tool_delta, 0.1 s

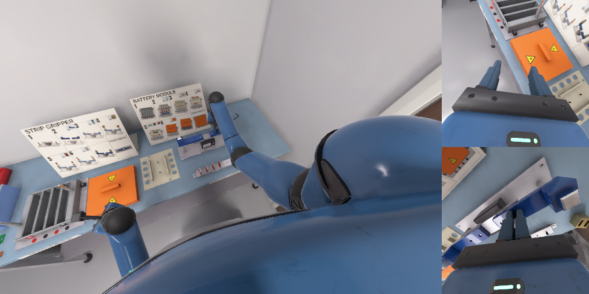R -23 687 584, 0 100 0, 100 0 -1, 9. L -457 629 92, -73 67 14, 19 0 98, 59. Base. Camera 809, 0 83 55, 100 0 0

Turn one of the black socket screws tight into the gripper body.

R500501500500500555491 L500500500 B500500500
